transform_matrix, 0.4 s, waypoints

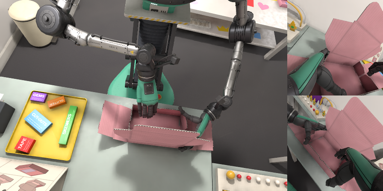R 402 -6 872, -7 -2 -100, 97 25 -8, 82, tips 15 -1 125, 21 95 125, 4 96 125, -12 96 122, -27 96 106. L 480 129 813, 0 -92 -38, -100 -3 7, 96, tips 25 38 104, 24 -136 103, 4 -128 114, -15 -129 109, -31 -124 85. Base. Camera 680 -75 1524, -43 7 -90, -6 99 10
right matrix: -0.249 0.966 -0.074 0.402 0.969 0.248 -0.018 -0.006 0.001 -0.076 -0.997 0.872; gripper: 0.082; thumb: 0.015 -0.001 0.125; index: 0.021 0.095 0.125; middle: 0.004 0.096 0.125; ring: -0.012 0.096 0.122; little: -0.027 0.096 0.106
left matrix: 0.082 -0.997 0.003 0.480 -0.380 -0.034 -0.924 0.129 0.921 0.074 -0.381 0.813; gripper: 0.096; thumb: 0.025 0.038 0.104; index: 0.024 -0.136 0.103; middle: 0.004 -0.128 0.114; ring: -0.015 -0.129 0.109; little: -0.031 -0.124 0.085
base: 0.000 0.000 0.000

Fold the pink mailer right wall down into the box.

right thumb: 0.014 -0.001 0.125; ring: -0.013 0.097 0.122; little: -0.027 0.097 0.106
left matrix: 0.055 -0.998 0.006 0.479 -0.377 -0.026 -0.926 0.127 0.925 0.049 -0.378 0.809; thumb: 0.020 0.037 0.106; index: 0.025 -0.134 0.106; middle: 0.004 -0.121 0.122; ring: -0.017 -0.125 0.114; little: -0.031 -0.124 0.084
